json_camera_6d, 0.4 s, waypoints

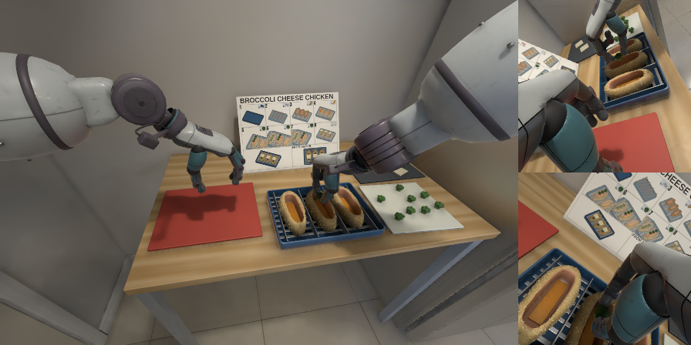R 183 60 584, 0 79 62, -23 -60 77, 9, tips 22 38 153, 24 79 155, 9 55 81. L -106 24 520, -1 79 61, -90 25 -34, 67, tips 22 -14 153, 30 -101 155, 6 -102 155. Base. Camera 1368, 0 -79 -61
{"right": {"position": [0.183, 0.060, 0.584], "rotation": [-0.972, 0.148, -0.181, -0.234, -0.598, 0.767], "gripper": 0.009, "thumb": [0.022, 0.038, 0.153], "index": [0.024, 0.079, 0.155], "middle": [0.009, 0.055, 0.081]}, "left": {"position": [-0.106, 0.024, 0.520], "rotation": [0.426, 0.554, -0.715, -0.905, 0.253, -0.343], "gripper": 0.067, "thumb": [0.022, -0.014, 0.153], "index": [0.030, -0.101, 0.155], "middle": [0.006, -0.102, 0.155]}, "base": [0.000, 0.000, 0.000]}

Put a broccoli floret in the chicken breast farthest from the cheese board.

{"right": {"position": [0.116, 0.078, 0.562], "rotation": [-0.984, 0.106, -0.142, -0.178, -0.609, 0.773], "gripper": 0.000, "thumb": [0.022, 0.043, 0.152], "index": [0.024, 0.073, 0.154], "middle": [0.009, 0.054, 0.081]}, "left": {"position": [-0.106, 0.024, 0.520], "rotation": [0.426, 0.554, -0.715, -0.905, 0.253, -0.343], "gripper": 0.068, "thumb": [0.022, -0.014, 0.153], "index": [0.030, -0.101, 0.155], "middle": [0.006, -0.102, 0.155]}, "base": [0.000, 0.000, 0.000]}
